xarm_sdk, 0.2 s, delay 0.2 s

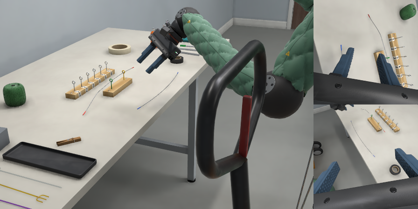R 617 -279 336, 43 69 -59, 90 -40 19, 110. L 775 191 150, 62 37 -69, 76 -48 43, 46. Camera 269 1426 612, 32 -85 -42, -94 -35 -2
right.set_servo_cartesian([616.9, -279.0, 335.8, 162.2, -52.1, 80.2])
right.set_gripper_position(850)
left.set_servo_cartesian([775.3, 191.3, 149.9, 148.2, -35.2, 77.6])
left.set_gripper_position(357)

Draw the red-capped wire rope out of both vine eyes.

right.set_servo_cartesian([616.7, -279.1, 335.9, 162.1, -52.0, 80.3])
left.set_servo_cartesian([853.0, 199.4, 125.6, 143.4, -22.3, 90.5])
